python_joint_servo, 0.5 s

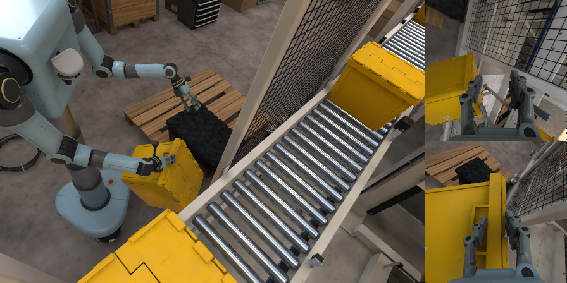R joints 6 -7 67 46 -50 67, 487 -31 940, 45 64 -62, 88 -19 44, 38. L joints 13 7 88 30 -63 -118, 584 210 1077, 60 -34 -72, 67 -28 69, 56. Torso joints 734. Camera 489 -727 2077, 16 58 -80, 98 -1 19
right.servo_j([0.109, -0.130, 1.171, 0.796, -0.872, 1.162])
right.gripper.move(0.038)
left.servo_j([0.232, 0.122, 1.531, 0.519, -1.105, -2.068])
left.gripper.move(0.056)
torso.move(0.734)

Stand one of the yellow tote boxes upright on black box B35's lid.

right.servo_j([0.173, -0.123, 1.027, 0.857, -0.784, 1.113])
right.gripper.move(0.000)
left.servo_j([0.229, 0.123, 1.536, 0.521, -1.105, -2.068])
